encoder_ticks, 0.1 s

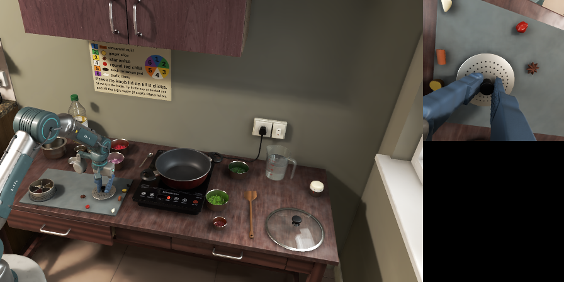R joints 35 48 88 6 45 -15, 548 -336 33, 3 7 -100, 41 91 8, 20. Torso joints 118. Base. Camera -802 -441 1142, 81 -24 -54, -25 -97 5
2444,2595,3049,2121,2557,1877,20,118,0,0,2048

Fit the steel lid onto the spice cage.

2443,2591,3049,2118,2561,1880,8,118,0,0,2048
